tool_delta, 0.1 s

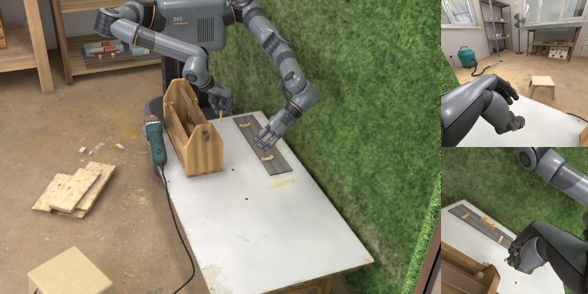R 16 1119 1762, 0 100 1, 96 0 27, 5, tips 16 36 123, 24 55 124, 6 61 124, -14 42 57. L 153 1106 1561, -54 83 17, 38 6 92, 36, tips 17 -20 124, 26 -73 125, 6 -73 125, -15 -74 121. Base. Camera 1711, 1 59 81, 100 -1 0

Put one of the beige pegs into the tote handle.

R483458483500499504495t501515495i500495498m500490495r500500500 L500500500500500500501t500500500i500501500m500500500r500500500 B500500500
